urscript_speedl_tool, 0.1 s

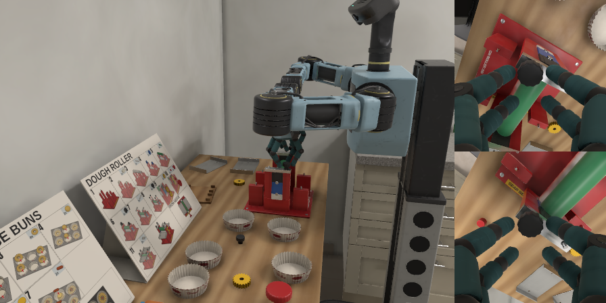R 220 430 1344, 0 100 0, -91 0 -42, 31, tips 18 -24 131, 19 24 132, -19 21 130, -19 -21 130. L 178 432 1179, 0 100 -1, -97 0 -23, 30, tips 19 23 131, 19 -23 131, -19 -20 130, -19 20 130. Base. Camera 612, -1 32 95, 100 2 0

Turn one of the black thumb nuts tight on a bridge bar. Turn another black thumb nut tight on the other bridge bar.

speedl(in_tool([0.005, 0.039, 0.003, -0.04, 0.00, -2.15]), a=5) # right
rq_move(185) # right
set_thumb([0.000, 0.000, 0.000]) # right
set_index([0.000, 0.000, 0.000]) # right
set_middle([0.000, 0.000, 0.000]) # right
set_ring([0.000, 0.000, 0.000]) # right
speedl(in_tool([0.003, 0.042, -0.003, 0.02, -0.02, -2.15]), a=5) # left
rq_move(186) # left
set_thumb([0.000, 0.000, 0.000]) # left
set_index([0.000, 0.000, 0.000]) # left
set_middle([0.000, 0.000, 0.000]) # left
set_ring([0.000, 0.000, 0.000]) # left
set_base([0.000, 0.000, 0.00])
